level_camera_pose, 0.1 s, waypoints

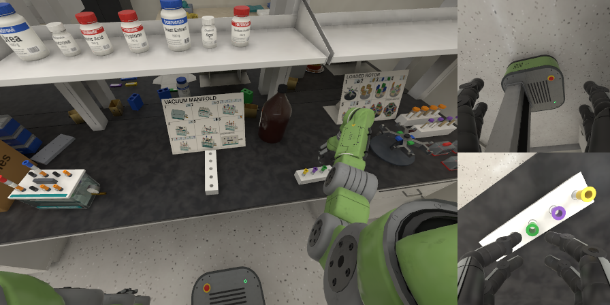R 469 672 487, 0 100 0, -93 0 37, 29, tips 19 -23 147, 18 23 147, -18 22 147, -18 -23 147. L -440 992 -72, 29 96 -3, 12 0 99, 126, tips 18 74 147, 18 -74 147, -18 -74 147, -18 74 147. Base. Head -8 51. Camera 1686, 0 78 62, 100 0 0
R617668372500600500407500537029t500500500i500500500m500500500r500500500 L390748232529596497512500599126t500500500i500500500m500500500r500500500 B500500500 E500500

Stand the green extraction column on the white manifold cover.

R618677372500600500407500537027t500502500i500498500m500498500r500502500 L390748232530595496512500599126 B500499500
